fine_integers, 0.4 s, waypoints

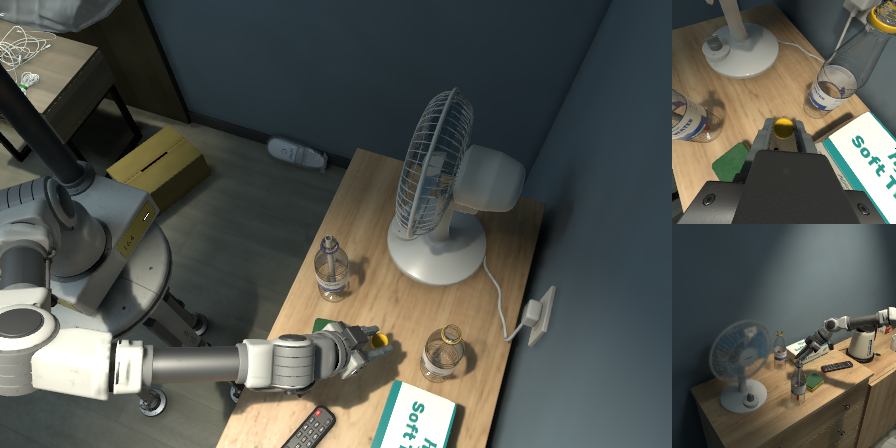R 650 40 103, 37 53 -76, 82 -57 0, 30. Camera 721 -240 1032, -22 44 -87, 93 37 -4
65022,4021,10261,-23803,-12380,-8669,3049

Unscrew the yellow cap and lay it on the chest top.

65039,4049,3101,-23829,-12389,-8671,2104
